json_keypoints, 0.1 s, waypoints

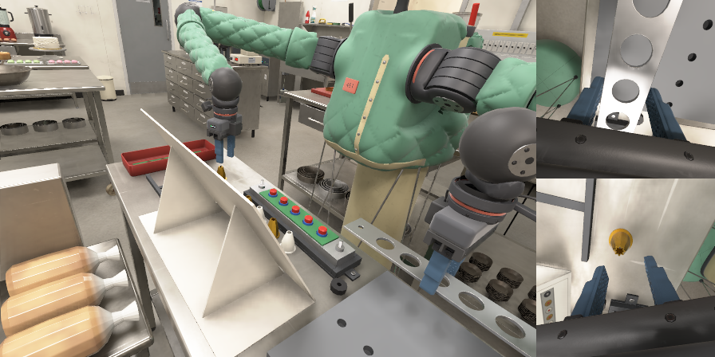R 560 -114 923, 0 0 -100, -87 -50 0, 44. L 489 496 964, 0 0 -100, 100 5 0, 52. Camera 889 602 1273, -50 -73 -47, -84 53 7
{"right": {"points": [560.0, -113.9, 1042.8, 588.3, -98.1, 922.9, 532.5, -130.1, 922.7]}, "left": {"points": [489.1, 495.7, 1084.0, 525.2, 497.7, 964.1, 453.7, 493.8, 963.9]}}

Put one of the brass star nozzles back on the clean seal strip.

{"right": {"points": [571.6, -121.9, 990.1, 598.6, -104.5, 870.1, 542.8, -136.6, 870.2]}, "left": {"points": [489.7, 496.9, 1084.9, 520.7, 498.3, 965.0, 459.1, 495.0, 964.8]}}
